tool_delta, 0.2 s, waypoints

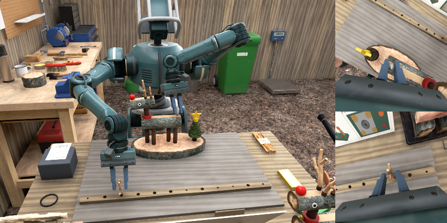R -154 618 661, 4 93 -36, -99 0 -12, 27. L 47 501 986, 16 91 -38, -93 0 -37, 15. Base. Camera 1556, 0 46 89, 100 -1 0

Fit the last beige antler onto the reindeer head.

R500501513 L496500509500500500485 B500500500
